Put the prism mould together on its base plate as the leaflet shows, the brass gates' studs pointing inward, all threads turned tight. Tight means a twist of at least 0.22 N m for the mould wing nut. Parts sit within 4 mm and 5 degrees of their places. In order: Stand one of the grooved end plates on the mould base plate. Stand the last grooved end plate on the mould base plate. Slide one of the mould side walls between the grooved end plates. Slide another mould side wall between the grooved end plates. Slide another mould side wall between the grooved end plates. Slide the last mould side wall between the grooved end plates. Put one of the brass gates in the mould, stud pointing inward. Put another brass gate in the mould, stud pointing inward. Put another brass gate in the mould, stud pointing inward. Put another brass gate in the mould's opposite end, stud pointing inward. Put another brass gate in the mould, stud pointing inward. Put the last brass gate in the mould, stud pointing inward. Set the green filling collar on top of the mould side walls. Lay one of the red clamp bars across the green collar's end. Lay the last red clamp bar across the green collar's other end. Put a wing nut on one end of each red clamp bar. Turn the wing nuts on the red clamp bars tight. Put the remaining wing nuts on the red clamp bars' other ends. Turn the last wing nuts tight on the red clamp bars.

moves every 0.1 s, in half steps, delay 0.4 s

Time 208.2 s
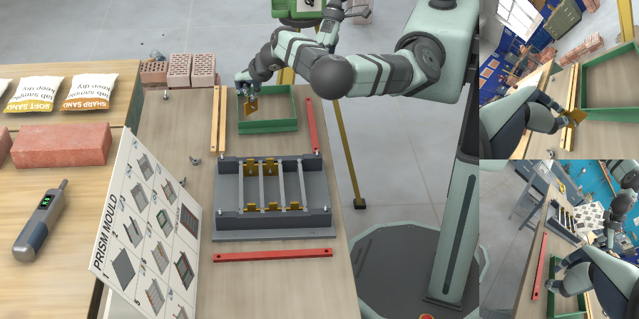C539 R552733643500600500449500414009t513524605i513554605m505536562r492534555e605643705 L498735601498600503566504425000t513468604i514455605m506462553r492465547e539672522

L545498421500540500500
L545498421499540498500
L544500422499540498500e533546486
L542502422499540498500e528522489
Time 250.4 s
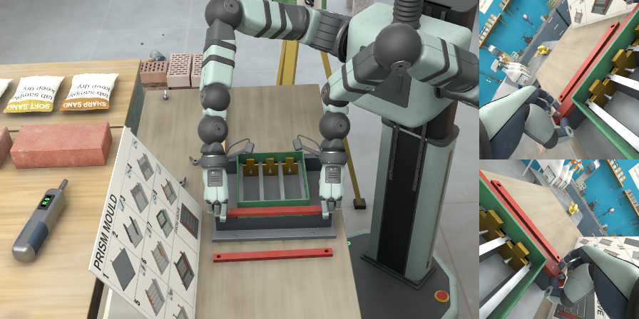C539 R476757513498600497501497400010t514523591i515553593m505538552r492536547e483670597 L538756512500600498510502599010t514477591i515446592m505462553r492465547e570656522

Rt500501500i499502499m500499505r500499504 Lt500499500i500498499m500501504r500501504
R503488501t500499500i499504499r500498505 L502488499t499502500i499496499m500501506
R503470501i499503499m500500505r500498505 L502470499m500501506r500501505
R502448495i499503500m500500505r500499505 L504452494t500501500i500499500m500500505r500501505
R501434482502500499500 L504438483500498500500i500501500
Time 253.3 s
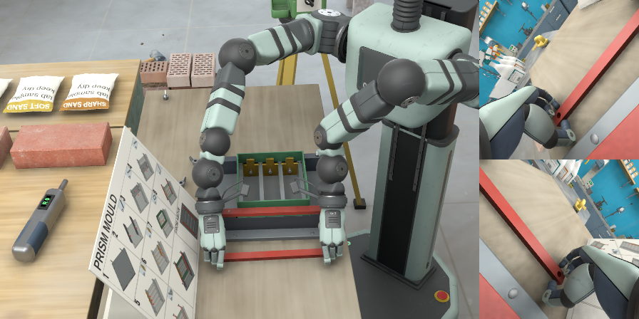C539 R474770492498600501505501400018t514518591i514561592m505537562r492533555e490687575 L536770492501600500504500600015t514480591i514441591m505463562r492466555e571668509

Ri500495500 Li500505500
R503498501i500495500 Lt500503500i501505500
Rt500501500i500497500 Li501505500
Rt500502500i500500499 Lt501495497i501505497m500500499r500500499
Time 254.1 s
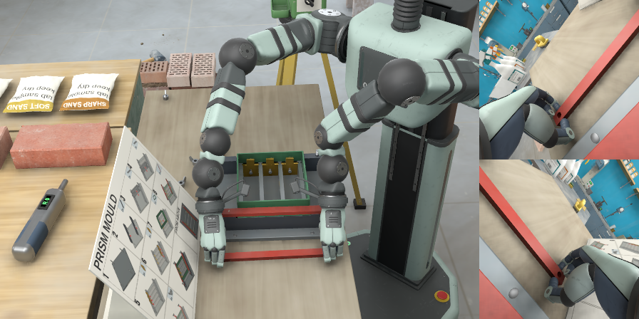C539 R474771492498600501505501400009t514523591i515553592m505537562r492533555e490687575 L537770492501600500504500600010t514479591i515449592m505463562r492466555e571668509

Rt502517491i503483490m500500497r500500498 Lr500500498
Rr500500498 Lm500500497r500500498
Rm500500497r500500498
Rr500500498 Li503517489m500500498r500500498
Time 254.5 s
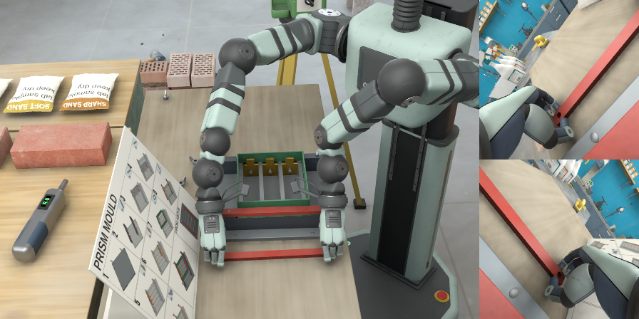C539 R474771492498600501505501400007t515524590i515552592m505537560r492534553e490687575 L537770492501600500504500600008t514476590i515449591m505463559r492466552e571668509

Lm500500498
Rt502517491m500500498r500500498
Lm500499498r500499498
hold
Rm500501498r500501499
hold
Lr500499499
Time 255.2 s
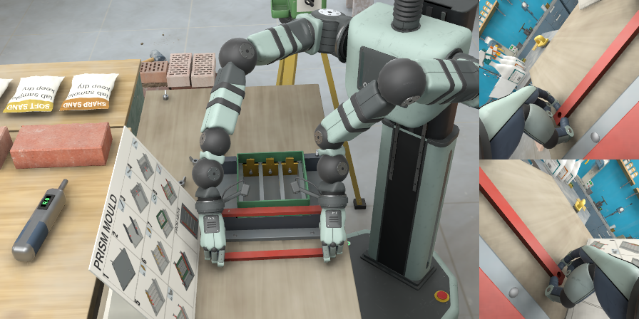C539 R474770492498600501505501400007t515525591i516552592m505537555r492534549e490687575 L537770492501600500504500600007t515476591i516449592m505463554r492466549e571668509

R503496503 L500496500
R503482503r500501499 L500482500
R503460501 L500462500
R504428500 L501430502
R507404501498498501500 L504404505500500500500
R512392502498494501500 L508392514500496500500
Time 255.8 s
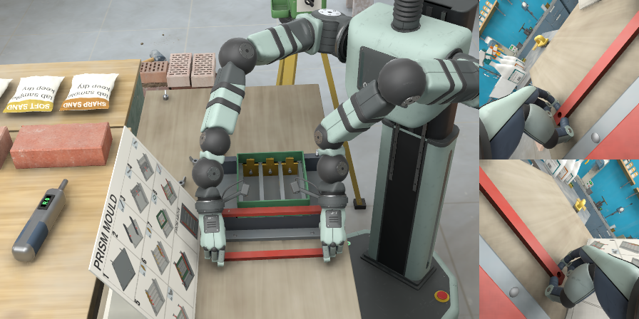C539 R474770492498600501505501400008t515525591i515552592m505538553r492535548e490687575 L537769492501600500504499600008t515476591i516449592m505462553r492464547e571668509

R520396501500486500500 L514396529500488500500
R533430497500474500500 L523428551500476500500e515448548
R547464494500466500500 L533460571500466500500e497466555
R555488493500462500500 L534484579500462500500
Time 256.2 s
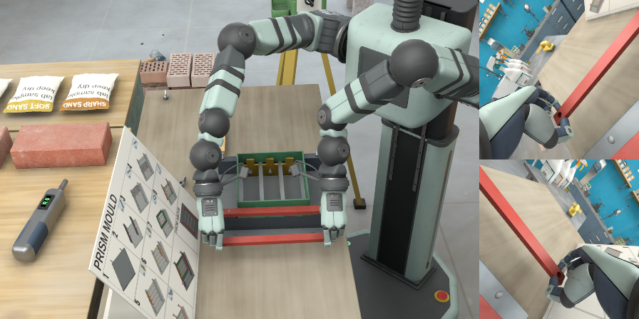C539 R474758492498600500505500400008t515525591i515552592m505538553r492536547e491678578 L537757492501600500504500600008t515476591i516449592m505462553r492464546e576658510

R555494493500462500500 L531494576500464500500e480494547
R548498496500470500500 L524498559502470499500e484492545
R536498498499478498500 L517498543502480499500e489496532
R522498500 L510498524500488500500
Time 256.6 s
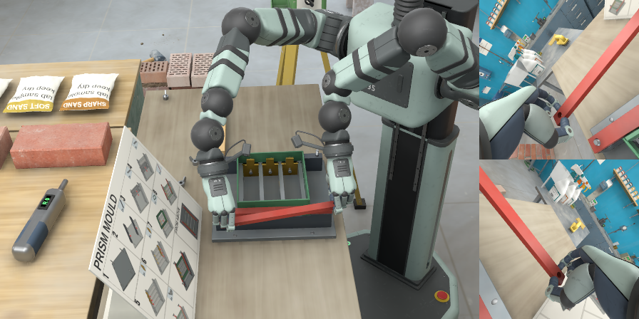C539 R481742491498600500525500403008t515525591i515552592m505538553r492536547e493670579 L543742503501600500484500599008t515476591i516449592m505462553r492464546e580647519

R509498501500496500500
hold
hold
B500500499
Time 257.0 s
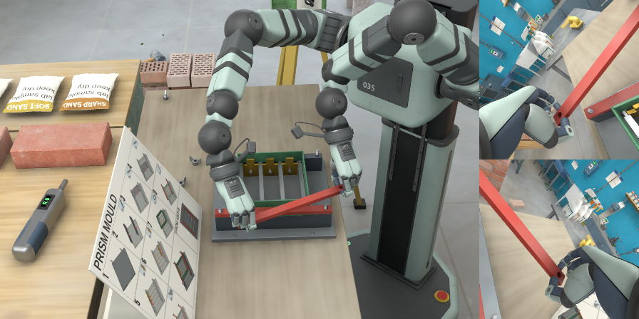C539 R489742489499600499544500410008t514525591i515552592m505538553r492536547e495670577 L547742514501600500466500594008t515476591i516449592m505462553r492464546e577645528

B496499492
B489498477
B481497461
L504494509 B474497447
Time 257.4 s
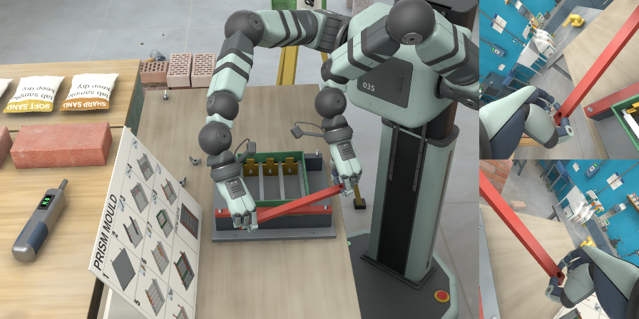C539 R489742489499600499544500410008t514525591i515552592m505538553r492536547e495670576 L547742514501600500465500594008t515476591i516449592m505462553r492464546e577645529

B469496437
B466496430
B465496429
L501498497 B466497431
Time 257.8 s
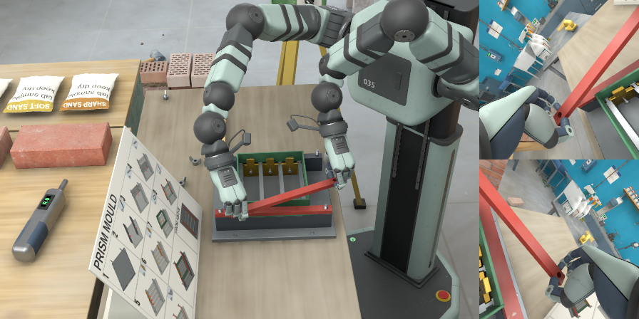C539 R485743499499600500539500408008t514525591i515552592m505538553r492536547e496670587 L544742520501600500470500596008t515476591i516449592m505462553r492464546e575645534

B471497440
B476497450
Lt501482490 B483497464
B490498479
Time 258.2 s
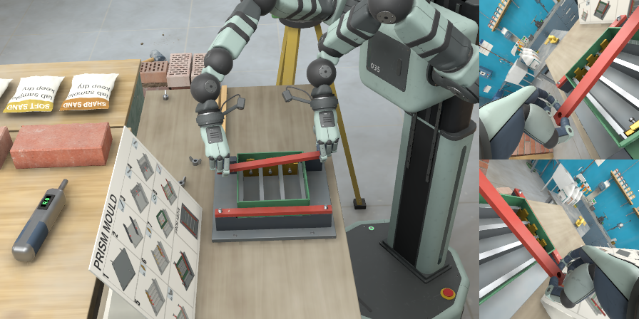C539 R477742536499600499520500402008t515525591i515552592m505538553r492536547e505670618 L539742545501600500490501599008t515476591i516449592m505462553r492464546e572645551

hold
hold
hold
hold
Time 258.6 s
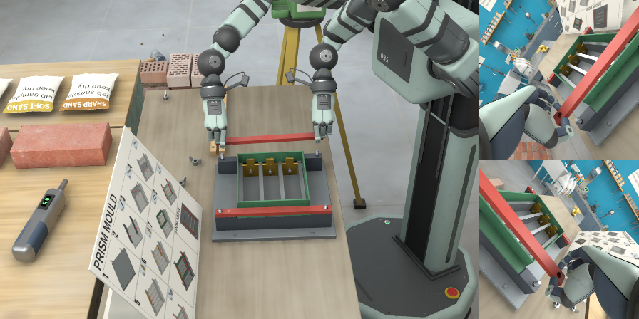C539 R476742565498600499504500400008t514525591i515552592m505538553r492536547e515671640 L538741564501600499506501600008t515476591i516449592m505462553r492464546e571645564

hold
hold
R504496500
hold
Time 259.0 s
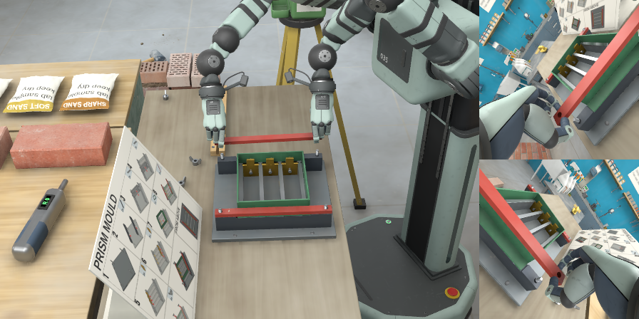C539 R475743565499600500503500400008t514525591i515552592m505538553r492536547e516671642 L538742564501600500506500600008t515476591i516449592m505462553r492464546e571645565

hold
hold
R505510502 L504512500
R506524504498502501500 L506526500498502501500
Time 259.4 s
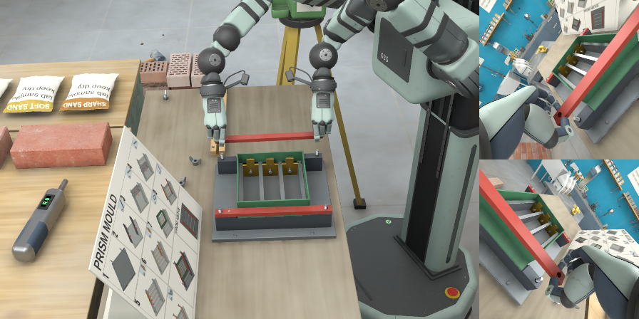C539 R475742565498600500503500400008t514525591i515552592m505538553r492536547e516670642 L538741564501600499506501600008t515476591i516449592m505462553r492464546e571645565

R506532504498504501500 L506534498498504501500
R503530503 L505532496
R504524498 L505524496
R505516496 L504516494
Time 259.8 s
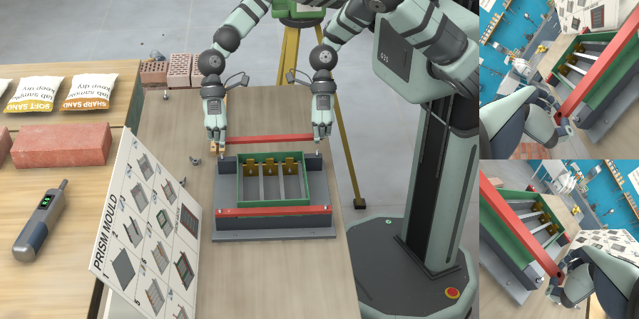C539 R476744565498600500503500400008t515525591i515552592m505538553r492536547e516671642 L538743564501600499506501600008t515476591i516449592m505462553r492464546e571646565

hold
R504498498 L504500498
hold
hold
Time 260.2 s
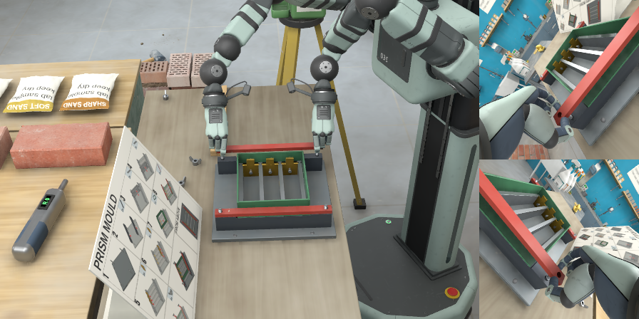C539 R476751566498600499502499400008t515525591i516552592m505538553r492536547e515674642 L539750563501600499508501600008t515476591i516449592m505462553r492464546e567650566

hold
hold
L503498501
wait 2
R503502501 L503502501
R503506501t503517490r500501500 L503506501
R502508499 L503508501
R502508499 L503508501
